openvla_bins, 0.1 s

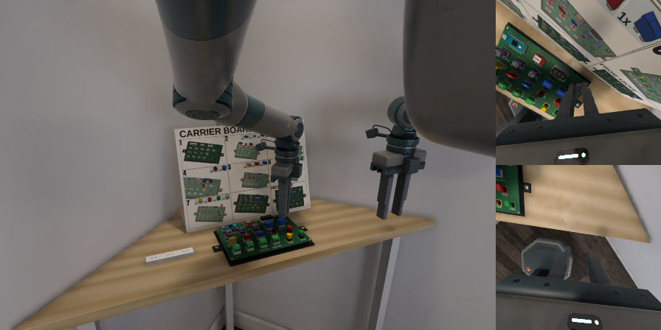R 371 123 722, 0 95 32, 93 -12 34, 40. L 110 143 843, 0 94 33, 41 -30 86, 17. Base. Camera 449, 0 -95 -32

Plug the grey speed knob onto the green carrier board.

128 128 128 128 128 128 80 128 129 128 128 128 128 0 128 128 128
